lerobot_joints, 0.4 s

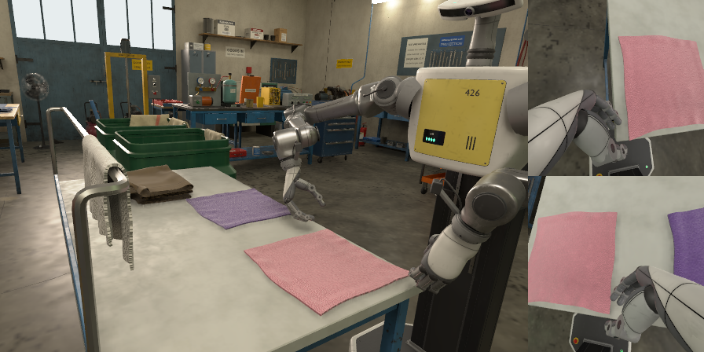R joints 22 72 -41 135 82 -68 88, 398 -222 865, -56 60 -57, 65 -11 -75, 37, tips 14 24 134, 25 77 136, 7 77 135, -11 78 131. L joints 42 68 -65 139 73 -61 106, 396 137 865, -56 -60 -57, -65 -11 75, 36, tips 14 -25 134, 25 -77 135, 7 -77 135, -12 -77 132. Torso joints 719. Base. Camera 1079 519 1236, -53 -81 -26, -84 54 4
{"right_j1.pos": 22.5, "right_j2.pos": 72.4, "right_j3.pos": -40.7, "right_j4.pos": 135.1, "right_j5.pos": 81.8, "right_j6.pos": -68.4, "right_j7.pos": 87.9, "right_grip.pos": 36, "right_thumb_x.pos": 14.3, "right_thumb_y.pos": 24.3, "right_thumb_z.pos": 134.2, "right_index_x.pos": 25.1, "right_index_y.pos": 77.3, "right_index_z.pos": 135.8, "right_middle_x.pos": 6.9, "right_middle_y.pos": 77.5, "right_middle_z.pos": 135.4, "right_ring_x.pos": -11.3, "right_ring_y.pos": 78.0, "right_ring_z.pos": 131.3, "left_j1.pos": 41.8, "left_j2.pos": 68.5, "left_j3.pos": -64.9, "left_j4.pos": 138.6, "left_j5.pos": 72.5, "left_j6.pos": -60.7, "left_j7.pos": 105.5, "left_grip.pos": 34, "left_thumb_x.pos": 14.3, "left_thumb_y.pos": -25.0, "left_thumb_z.pos": 134.2, "left_index_x.pos": 24.9, "left_index_y.pos": -77.0, "left_index_z.pos": 135.1, "left_middle_x.pos": 6.6, "left_middle_y.pos": -76.8, "left_middle_z.pos": 135.3, "left_ring_x.pos": -11.6, "left_ring_y.pos": -77.4, "left_ring_z.pos": 131.5, "t1.pos": 718.5, "forward.pos": 0.0, "left.pos": 0.0, "turn_left.pos": 0.0}

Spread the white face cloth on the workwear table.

{"right_j1.pos": 23.4, "right_j2.pos": 73.2, "right_j3.pos": -38.4, "right_j4.pos": 136.3, "right_j5.pos": 77.5, "right_j6.pos": -66.3, "right_j7.pos": 87.6, "right_grip.pos": 38, "right_thumb_x.pos": 13.7, "right_thumb_y.pos": 23.7, "right_thumb_z.pos": 134.1, "right_index_x.pos": 25.1, "right_index_y.pos": 78.7, "right_index_z.pos": 135.1, "right_middle_x.pos": 6.9, "right_middle_y.pos": 79.0, "right_middle_z.pos": 135.4, "right_ring_x.pos": -11.3, "right_ring_y.pos": 79.4, "right_ring_z.pos": 131.3, "left_j1.pos": 42.2, "left_j2.pos": 70.6, "left_j3.pos": -62.8, "left_j4.pos": 139.7, "left_j5.pos": 67.3, "left_j6.pos": -59.6, "left_j7.pos": 105.1, "left_grip.pos": 38, "left_thumb_x.pos": 13.8, "left_thumb_y.pos": -22.7, "left_thumb_z.pos": 134.2, "left_index_x.pos": 24.9, "left_index_y.pos": -78.9, "left_index_z.pos": 135.1, "left_middle_x.pos": 6.6, "left_middle_y.pos": -78.7, "left_middle_z.pos": 135.3, "left_ring_x.pos": -11.6, "left_ring_y.pos": -79.3, "left_ring_z.pos": 131.5, "t1.pos": 718.5, "forward.pos": 0.0, "left.pos": 0.2, "turn_left.pos": 0.0}
